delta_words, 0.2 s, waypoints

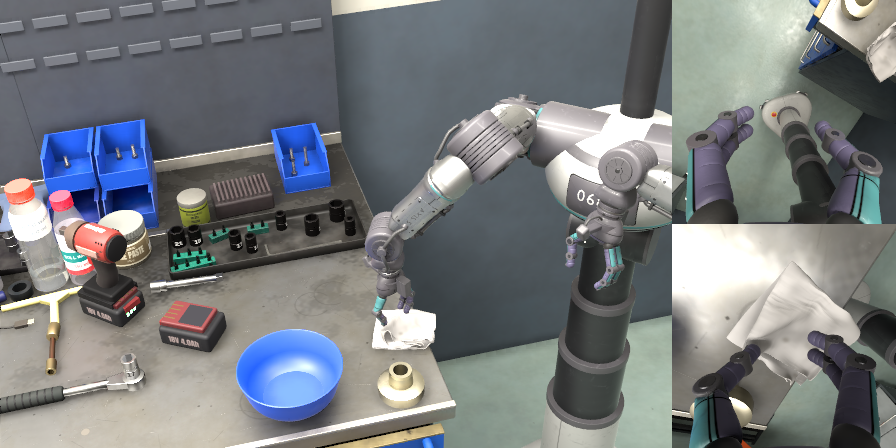R 38 939 1027, 5 100 3, 76 -6 65, 35, tips 0 -24 96, 8 23 97, -8 23 97. L 313 753 891, -23 97 -12, -59 -5 80, 45, tips 0 29 96, 8 -27 97, -8 -28 97. Camera 985, -4 58 81, 100 7 0

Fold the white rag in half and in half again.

R left 3 down 1 near 11 tipaway 1 cw 10 open 1t500500500i500500500m500500500 L right 0 open 1t500500500i500500500m500500500
